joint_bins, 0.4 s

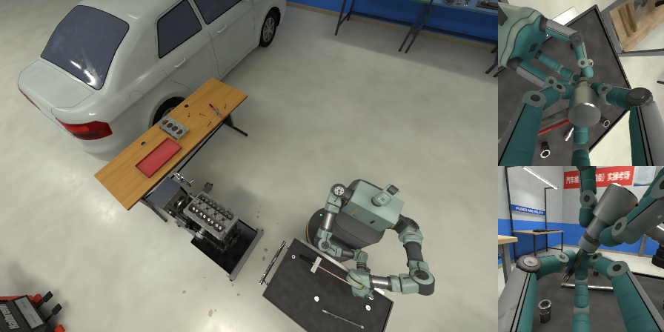R joints 69 -7 -111 100 3 -120 -101, 504 192 986, 91 33 25, 41 -80 -43, 3, tips 0 -16 145, 3 4 145, -6 4 146. L joints 123 13 -122 92 148 -117 13, 505 167 1033, 1 49 -87, 1 87 49, 15, tips 0 22 145, 12 -8 145, -8 -6 145. Torso joints 321. Base. Camera 783 -302 2515, -36 -35 -87, -58 81 -9

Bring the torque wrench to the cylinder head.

128 128 128 128 128 128 128 10 128 111 141 147 140 152 108 140 153 128 129 128 128 128 128 128 24 128 125 127 126 130 124 130 129 125 128 128 128 128
